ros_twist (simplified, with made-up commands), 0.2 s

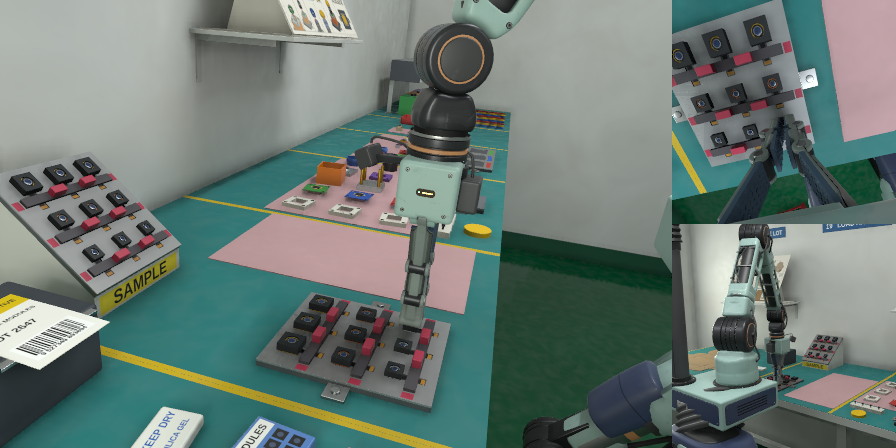R 396 162 36, 1 1 -100, 1 -100 -1, 5. Base. Camera 330 708 330, 28 -90 -34, -94 -32 8

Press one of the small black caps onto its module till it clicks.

twist: {linear: {x: 0.002, y: -0.001, z: -0.036}, angular: {x: 0.00, y: 0.00, z: 0.00}}
gripper: {position: 0.007}
cmd_vel: {linear: {x: 0.000, y: 0.000}, angular: {z: 0.00}}
